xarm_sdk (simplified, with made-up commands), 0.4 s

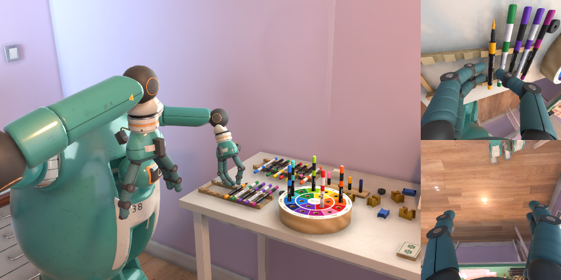R 303 -189 334, 0 0 -100, 18 98 -1, 126, tips 0 -75 146, 12 74 147, -12 74 147. L 166 518 47, 33 -24 -91, 91 -17 38, 16, tips 0 17 145, 12 -16 146, -12 -16 147. Base. Camera 829 -924 764, -44 84 -33, 89 45 -5
right.set_servo_cartesian([302.5, -189.0, 334.3, -179.7, -0.1, 169.8])
right.set_gripper_position(850)
right.move_thumb(0.0, -74.9, 145.6)
right.move_index(11.5, 73.6, 146.7)
right.move_middle(-11.5, 73.6, 146.7)
left.set_servo_cartesian([166.4, 518.4, 47.2, 157.4, 9.4, 75.3])
left.set_gripper_position(106)
left.move_thumb(0.0, 16.8, 145.1)
left.move_index(11.5, -16.1, 146.2)
left.move_middle(-11.5, -16.1, 146.9)
base.move(0.0, 0.0, 0.0)

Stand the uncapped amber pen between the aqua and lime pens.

right.set_servo_cartesian([302.4, -189.0, 334.4, -179.6, -0.2, 169.9])
left.set_servo_cartesian([172.7, 514.9, 31.8, 157.4, 9.3, 75.2])
left.set_gripper_position(108)
left.move_thumb(0.0, 16.9, 145.0)
left.move_index(11.5, -15.3, 146.1)
left.move_middle(-11.5, -16.0, 146.9)
